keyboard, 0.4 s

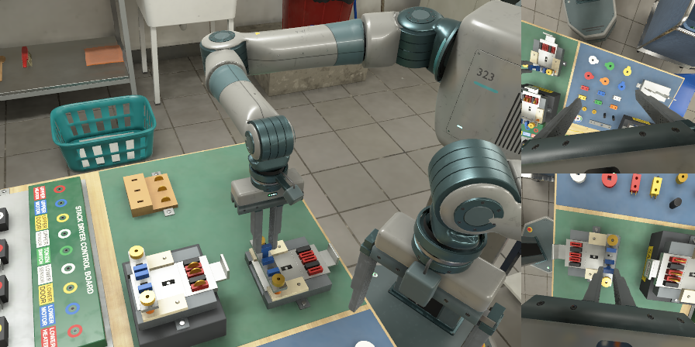R 49 750 636, 3 100 -6, -93 0 -36, 23. L 214 551 327, 0 100 0, 74 0 -67, 128. Base. Camera 845, 4 66 75, 100 -5 0

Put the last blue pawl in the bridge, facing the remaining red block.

R> d1 f6 s2 i1 j1 x23
